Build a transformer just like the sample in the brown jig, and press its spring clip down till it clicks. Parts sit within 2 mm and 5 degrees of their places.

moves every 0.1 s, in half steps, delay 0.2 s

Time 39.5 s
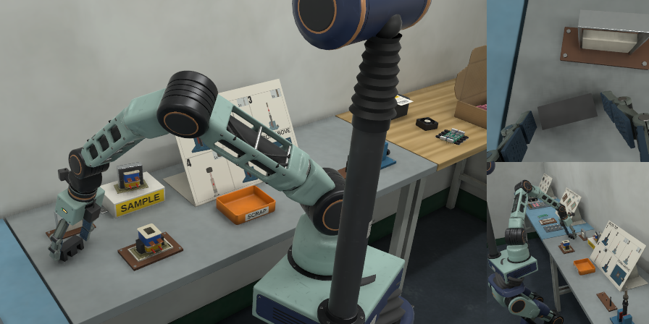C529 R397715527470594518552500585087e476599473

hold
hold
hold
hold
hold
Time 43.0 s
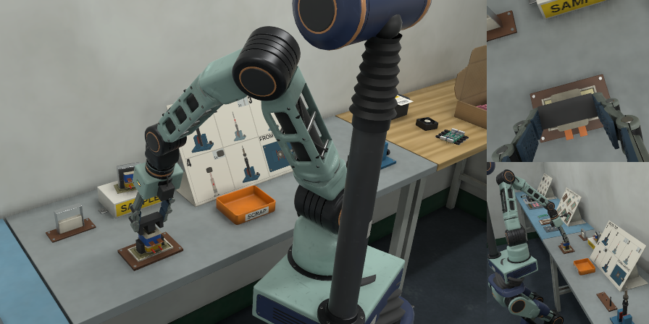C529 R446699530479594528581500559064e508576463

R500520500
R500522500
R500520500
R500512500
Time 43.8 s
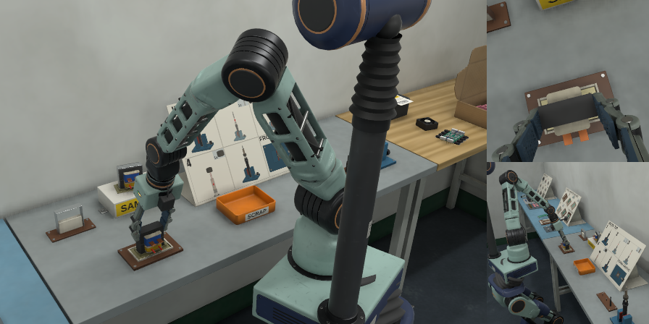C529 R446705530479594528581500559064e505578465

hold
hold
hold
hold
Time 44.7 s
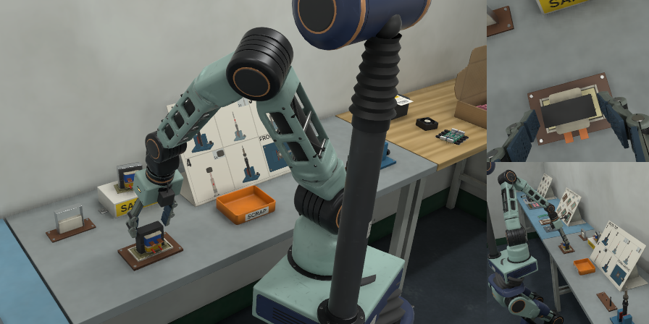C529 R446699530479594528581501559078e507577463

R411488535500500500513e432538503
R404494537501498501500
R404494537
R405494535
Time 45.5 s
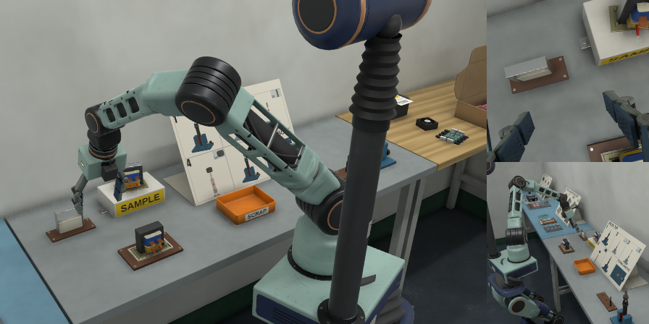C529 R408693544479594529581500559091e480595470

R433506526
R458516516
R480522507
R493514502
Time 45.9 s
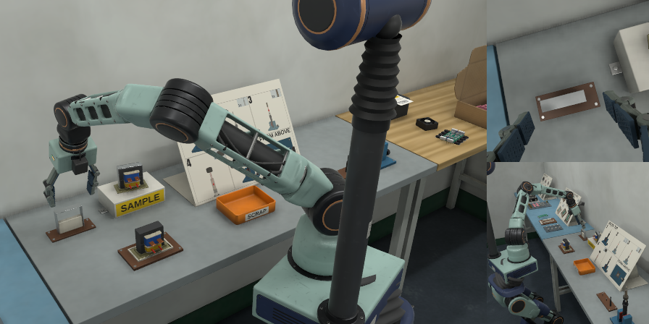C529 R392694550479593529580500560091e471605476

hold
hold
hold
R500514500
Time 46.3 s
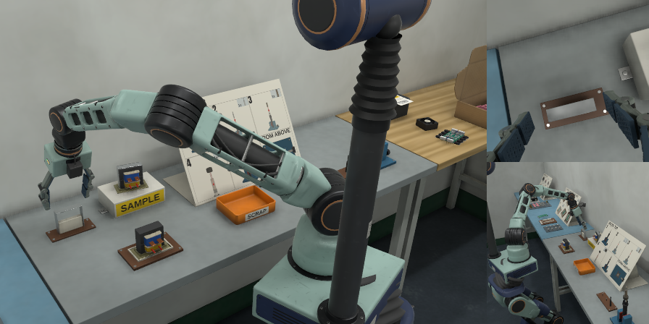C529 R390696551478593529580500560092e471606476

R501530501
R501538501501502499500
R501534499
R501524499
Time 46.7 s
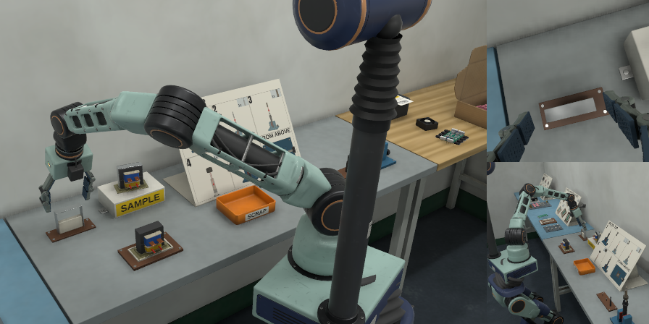C529 R391700551478593529580500560091e469608476

R501516501
R500508500
hold
R500500500
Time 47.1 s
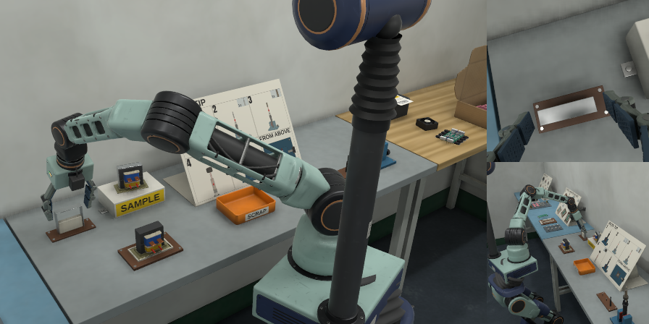C529 R391705551478593530580500559091e468610476

R500500500500500500465
hold
R500500500
hold
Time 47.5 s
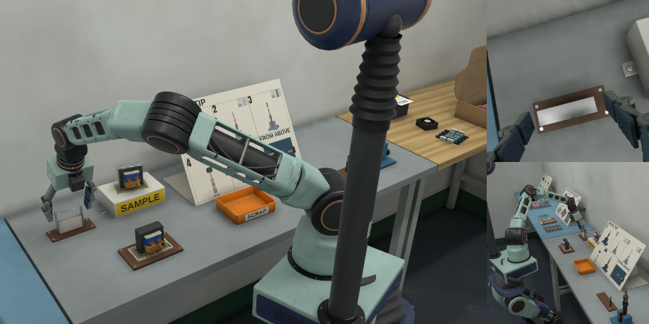C529 R391705551478593530581500559085e468610476

hold
hold
hold
hold
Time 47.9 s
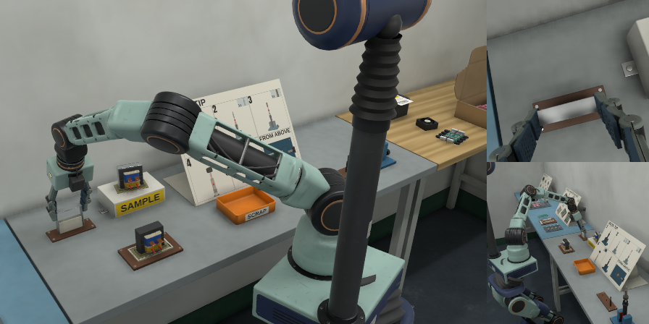C529 R391705551478593530580500559068e468610476

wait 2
R500480500
R500456500
R506434497
R515430495
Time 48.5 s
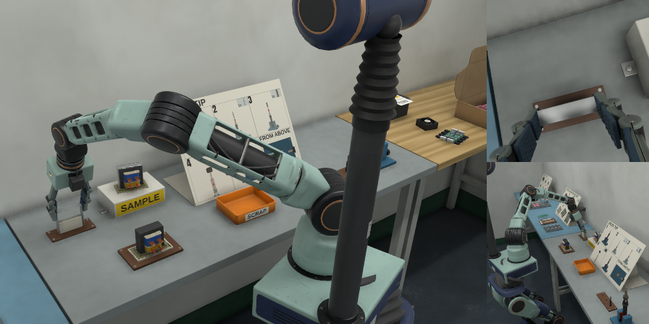C529 R391702551478593530580500559068e470608476

R546442482e538450473
R577464470e555440458
R593476463e567434456
R596478463e570440462
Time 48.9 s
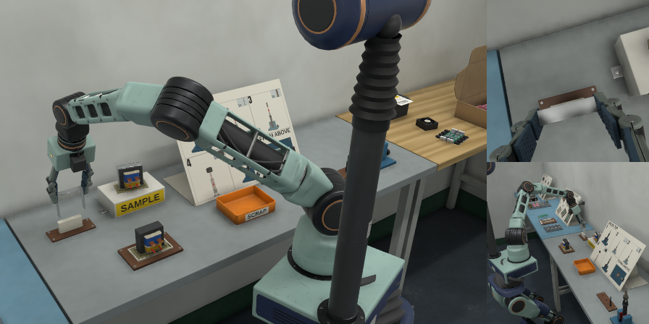C529 R398690548478593530580500559068e479596471

R595478465e574444467
R593480463e578448471
R596478463e582450475
R596478463e588454478
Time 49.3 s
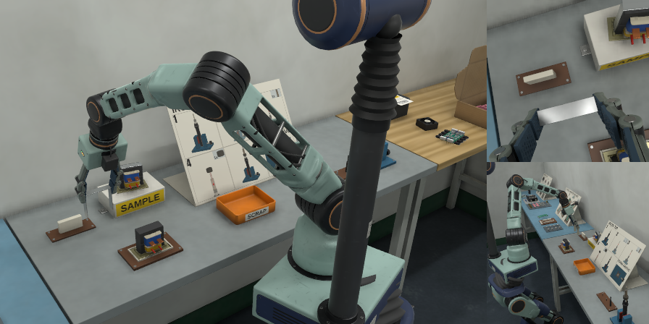C529 R418685540477593530580501559068e496583464

R592480465e590460482
R582488469e580470484
R563504476
R543518483
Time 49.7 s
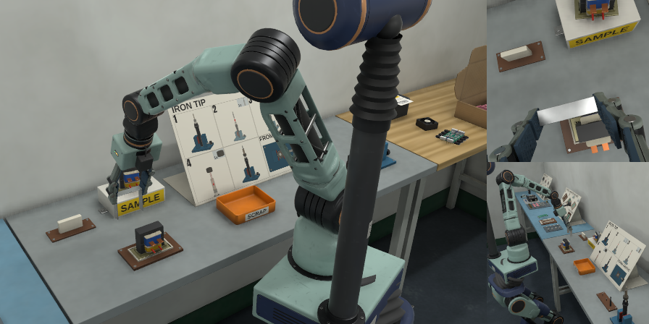C529 R438680533477593530580501559068e515574461

R520522493
R507520498
R500516500
R500512500
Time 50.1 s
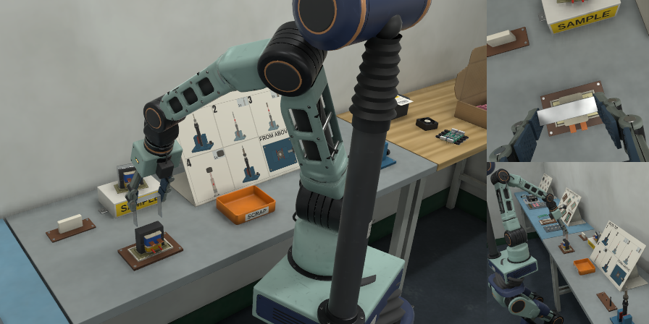C529 R446684530478593530581500559068e518573460

hold
hold
hold
R499504499
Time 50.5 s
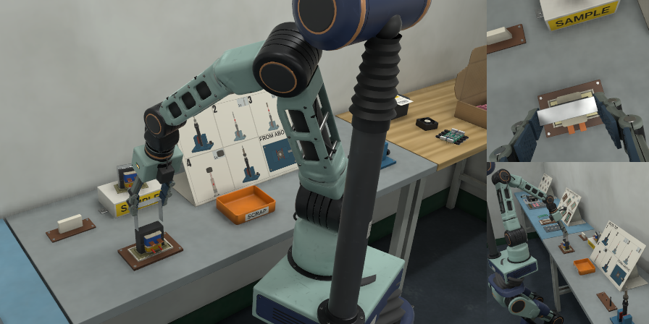C529 R446686530478593530581500559068e517573460

R499508499
R500510500
R500510500499502501500
R500510500
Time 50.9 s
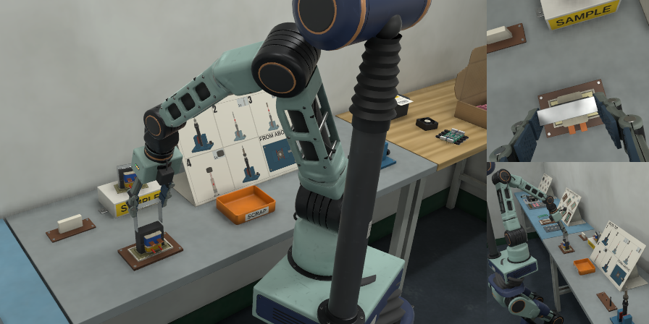C529 R446687530478593530581500559068e516574461

R500508500
hold
hold
hold
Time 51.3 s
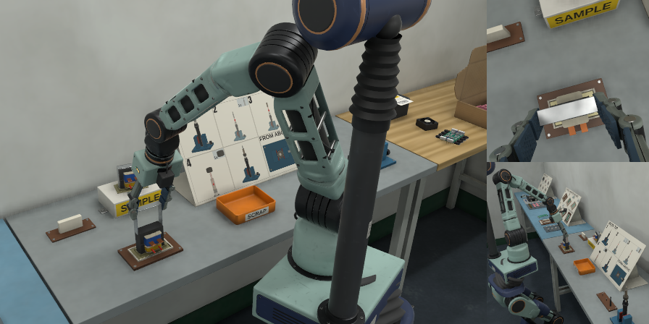C529 R446689530478593529581501558068e515574461

R500512500
R501524501
R500530503
R499530501
R500532500
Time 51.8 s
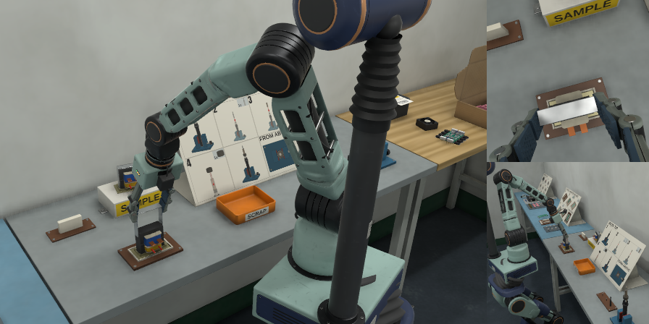C529 R446693530478593529581501558068e513575462

R501530499
R501528499
R500528500
R500526500
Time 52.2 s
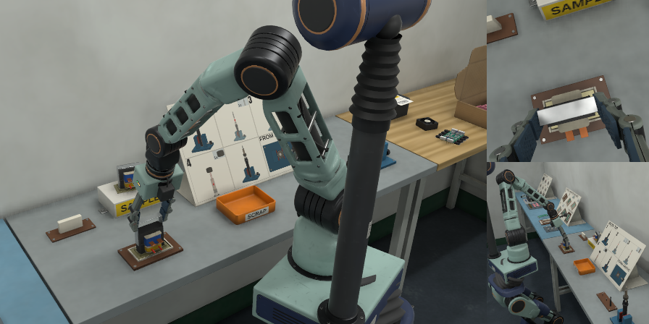C529 R446699530478593529581501558068e508576464

R500522500
R499520501
R497522503
R497526503
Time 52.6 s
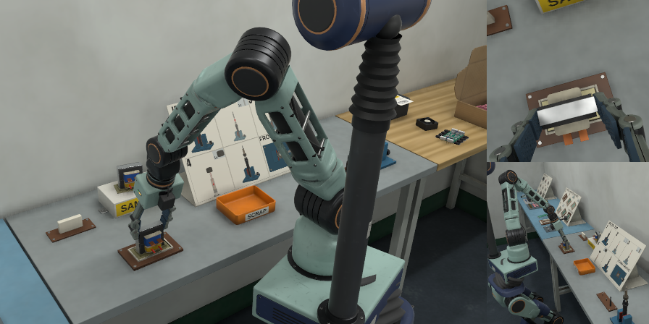C529 R446704530478593530581501559068e505577465

R497526503499500499500
R497526503
R497526503
hold
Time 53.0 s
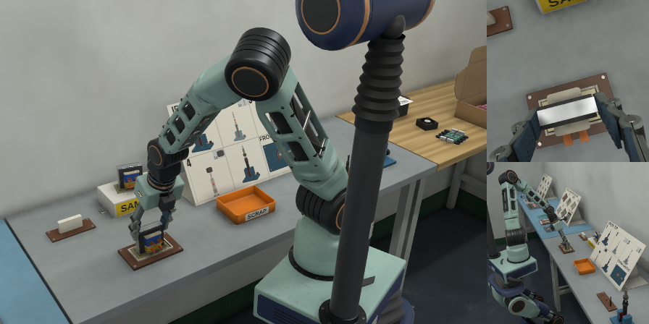C529 R446705530478593530581501559068e505577465

hold
R499514501
R500506500
R500498500
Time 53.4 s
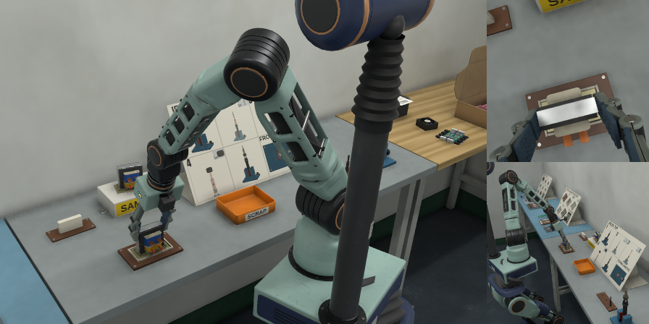C529 R446705530478593530581500559068e505578465

R501494499
R501494499
hold
R500494500
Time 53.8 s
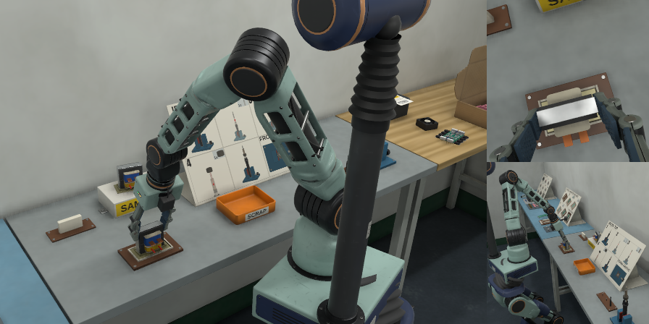C529 R446705530478593529581500559068e505577465

hold
hold
R501498499
R501500499500500500517
hold
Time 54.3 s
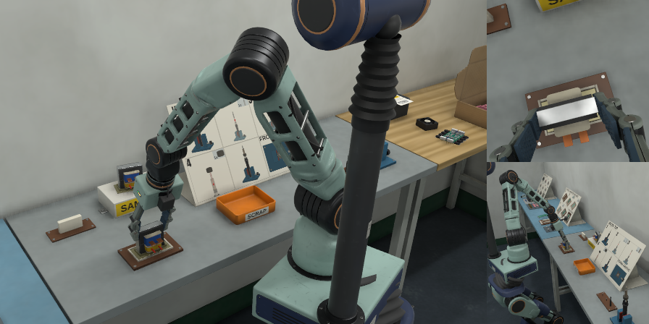C529 R446705530479593529581500559068e505577466

hold
R500502500
R500502500
hold
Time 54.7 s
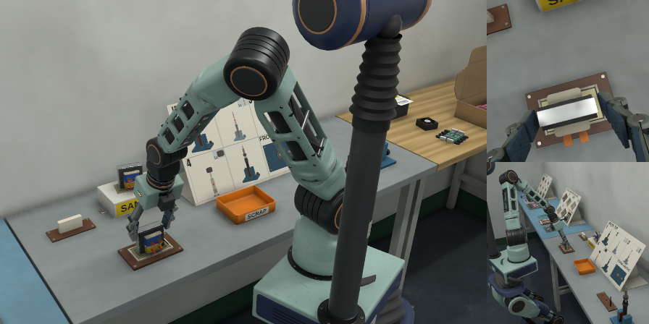C529 R446704530478593529581500559085e505577466

R500496500
R500480500
R501458499
R506434497e546484477
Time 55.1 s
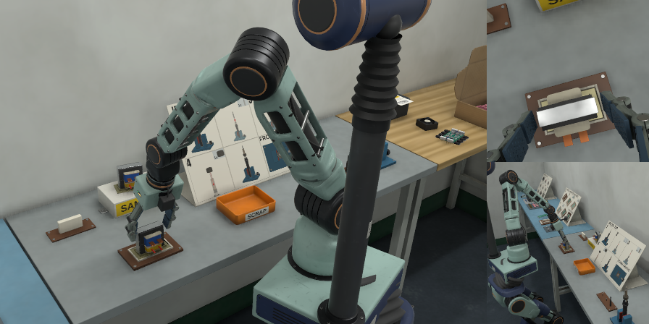C529 R446704530479593529581500559085e506577465

R511422494500500500525e558482475
R521424489
R529436489
R526454489
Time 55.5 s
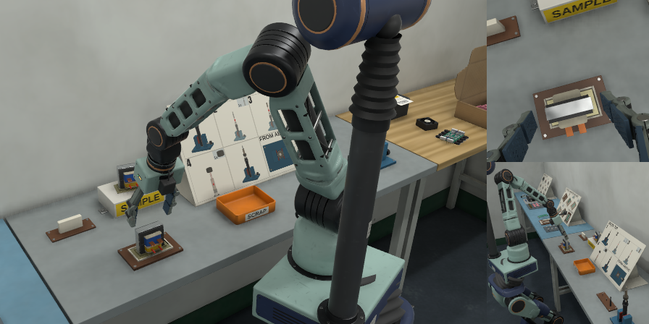C529 R448689529478593529581501559091e519572461

R518468492
R510484495
hold
hold
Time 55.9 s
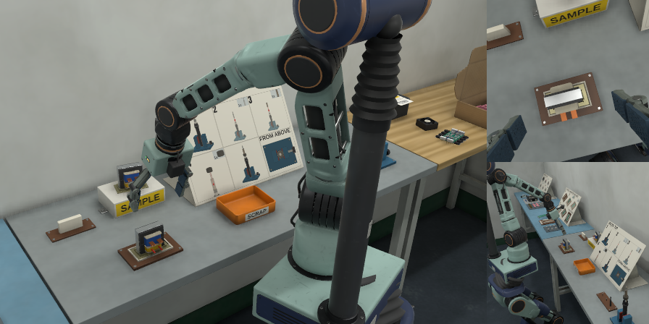C529 R453680527478593529581501559110e528571459

hold
hold
hold
hold
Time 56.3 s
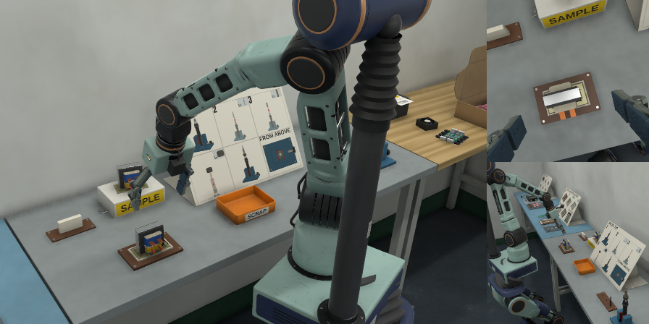C529 R453680527478593529581501559110e528571458

hold
hold
hold
hold
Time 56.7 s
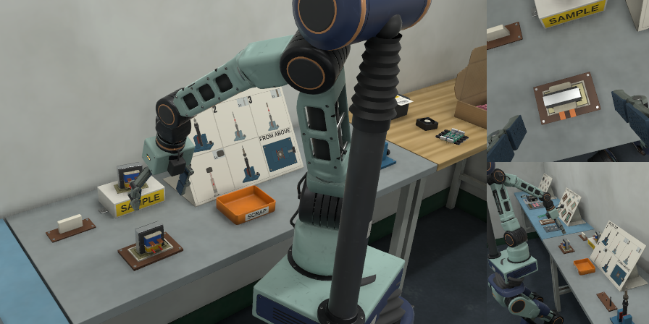C529 R453680527479593529581501559110e528571458

hold
hold
hold
hold
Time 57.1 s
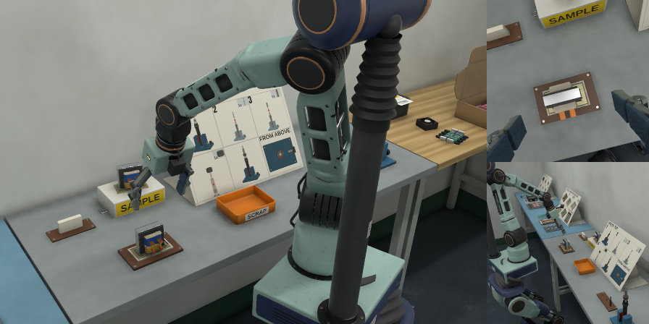C529 R453680527479593529581501559110e528571458

done
